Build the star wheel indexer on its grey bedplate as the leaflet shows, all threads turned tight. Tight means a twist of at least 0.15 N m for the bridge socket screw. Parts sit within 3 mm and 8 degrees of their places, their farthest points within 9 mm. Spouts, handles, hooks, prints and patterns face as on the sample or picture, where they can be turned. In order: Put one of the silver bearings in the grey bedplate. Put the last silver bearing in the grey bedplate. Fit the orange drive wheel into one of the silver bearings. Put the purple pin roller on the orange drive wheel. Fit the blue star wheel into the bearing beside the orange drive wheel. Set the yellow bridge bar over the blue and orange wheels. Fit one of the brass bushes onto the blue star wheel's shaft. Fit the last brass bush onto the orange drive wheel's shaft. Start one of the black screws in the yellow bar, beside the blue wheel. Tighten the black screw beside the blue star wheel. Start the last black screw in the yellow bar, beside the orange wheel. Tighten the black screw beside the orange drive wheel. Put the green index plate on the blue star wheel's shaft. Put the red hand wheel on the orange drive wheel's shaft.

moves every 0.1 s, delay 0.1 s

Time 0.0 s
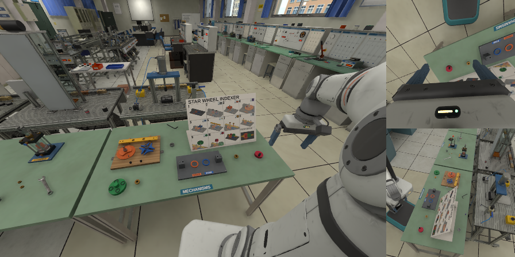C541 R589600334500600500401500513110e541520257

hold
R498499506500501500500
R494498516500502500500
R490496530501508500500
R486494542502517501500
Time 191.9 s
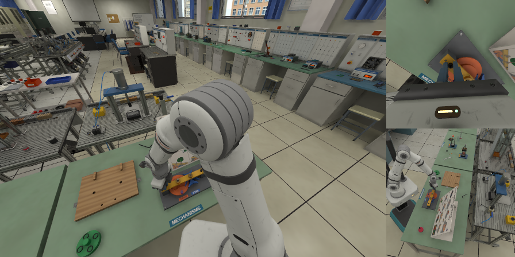C541 R462666322500600500532500595012e504532286

hold
hold
hold
R500500499499500500513
hold
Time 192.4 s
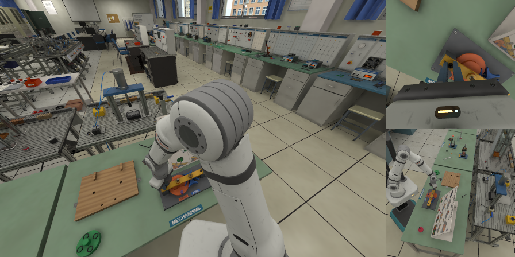C541 R462666322500600500544500590012e504532286

hold
hold
hold
hold
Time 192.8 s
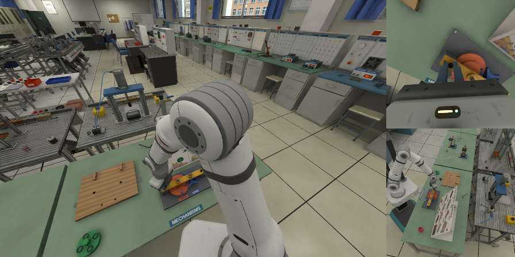C541 R462666322500600500544500590018e504532286

hold
hold
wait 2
R500491500
R499484499500500500511
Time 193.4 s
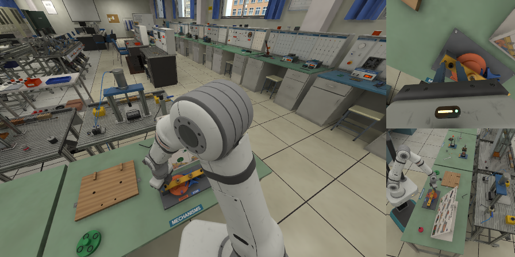C541 R462666321500600499544500590025e504532286

R493484495
R485490489500499500500
R472497481500496500500
R463501473500492500500
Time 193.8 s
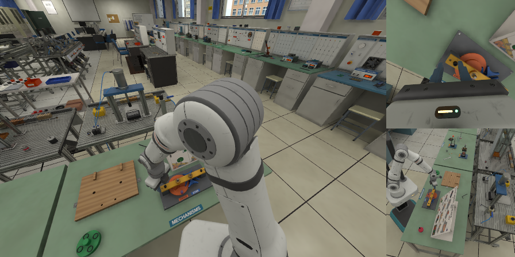C541 R458660318500600500543500590036e506530283

R456504468500488500500
R454505467500485500500
R453505467500482501500
R453506467500481501500
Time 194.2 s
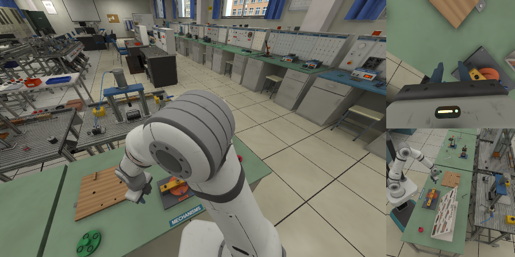C541 R440662306501600500526500596036e497533279

R453506467500480501500
R453506467500480500500
R454506467499481500500
R454506467499481500500
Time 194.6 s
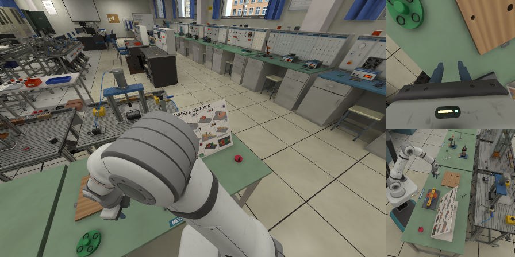C541 R421664292501600501499499600036e485538274

R454506467499482501500
R454506467500484501500
R455507468500487501500
R458508470500491500500
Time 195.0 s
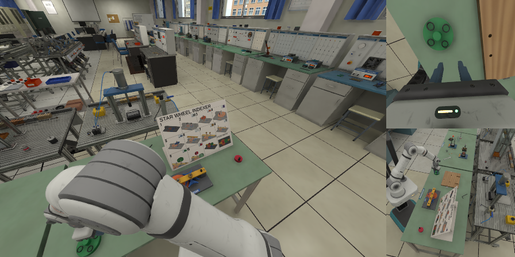C541 R403667278500600500475500597036e474546268

R468508477
R479508485
R490505493
hold
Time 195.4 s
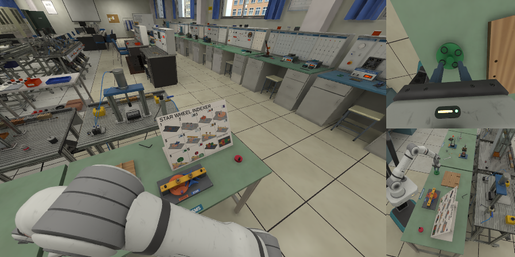C541 R391670270501600500469500595036e465554264

hold
hold
hold
R499503500
R499507500500499500500
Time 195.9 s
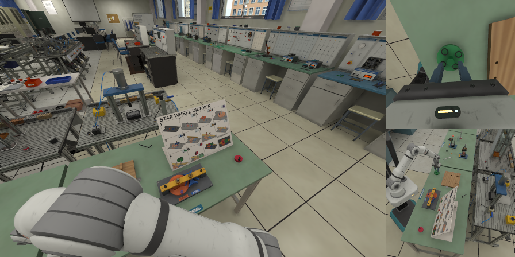C541 R391670269500600500470500595036e464555263

R499512500
R499514500
R500513500
R500510500
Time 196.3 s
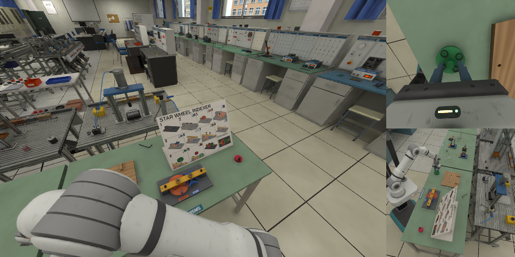C541 R391675269501600500469500595036e462557263

hold
R500502500
hold
R500500500500500501464
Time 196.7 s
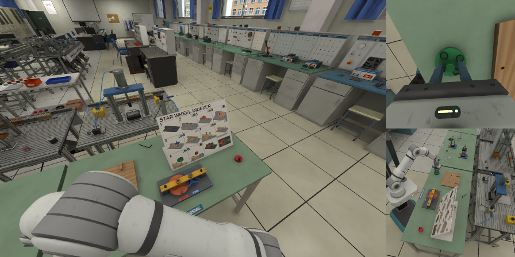C541 R391677269500600500469500595036e461558264

hold
hold
hold
hold
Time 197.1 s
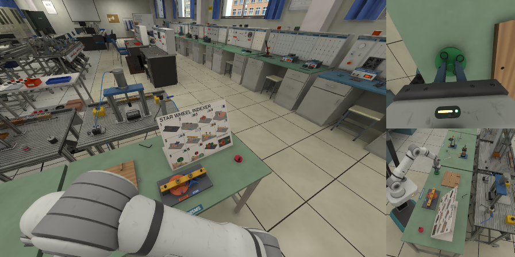C541 R390677269500600500469500595021e462558264

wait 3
R500490500
R503480502
R513472508500499500500
R526471516500497499500
